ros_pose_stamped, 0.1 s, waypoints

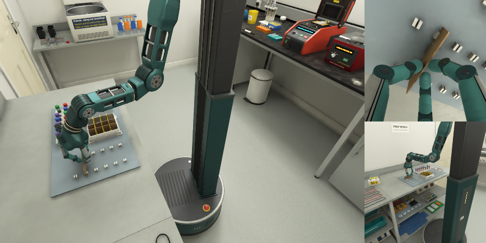R 480 181 53, 0 0 -100, -98 -18 0, 11, tips 0 -13 153, 12 7 152, -12 7 153. Base. Camera 238 793 705, -19 -73 -65, -97 25 0
pose: {position: {x: 0.4802, y: 0.1811, z: 0.0535}, orientation: {x: -0.768, y: 0.641, z: 0.000, w: 0.000}}
gripper: {position: 0.0112}
thumb: {thumb_x: 0.0000, thumb_y: -0.0135, thumb_z: 0.1527}
index: {index_x: 0.0123, index_y: 0.0071, index_z: 0.1524}
middle: {middle_x: -0.0121, middle_y: 0.0070, middle_z: 0.1529}
base: {forward: 0.0000, left: 0.0000, turn_left: 0.000}

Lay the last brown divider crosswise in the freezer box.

pose: {position: {x: 0.4811, y: 0.1814, z: 0.0522}, orientation: {x: -0.768, y: 0.641, z: 0.000, w: 0.000}}
gripper: {position: 0.0000}
thumb: {thumb_x: 0.0000, thumb_y: -0.0058, thumb_z: 0.1528}
index: {index_x: 0.0069, index_y: 0.0043, index_z: 0.1525}
middle: {middle_x: -0.0056, middle_y: 0.0031, middle_z: 0.1530}
base: {forward: 0.0000, left: 0.0000, turn_left: -0.001}
